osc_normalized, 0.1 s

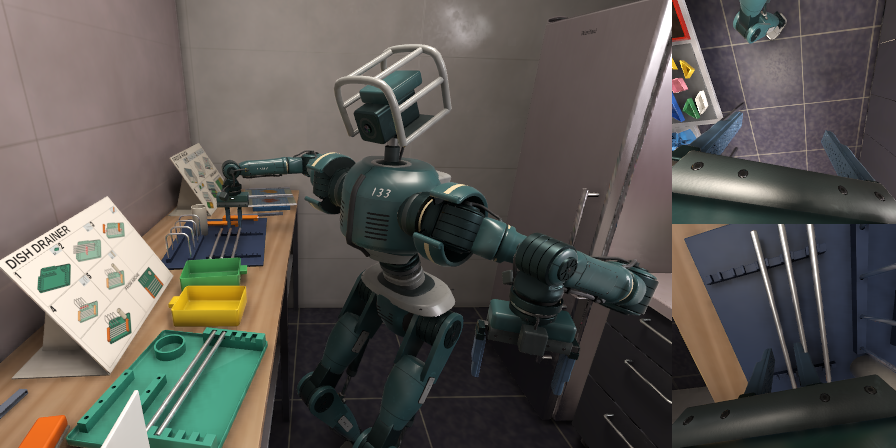R 192 -620 92, 0 0 -100, 86 -51 0, 28. L 197 460 172, 0 0 -100, -57 82 0, 110. Base. Camera 728 644 604, -59 -72 -35, -78 62 3

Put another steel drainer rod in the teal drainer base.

[0.004, 0.021, -0.066, -0.007, 0.000, 0.006, 0.49, 0.000, 0.000, 0.000, 0.000, 0.000, 0.000, -1.00, 0.000, 0.000, 0.000]
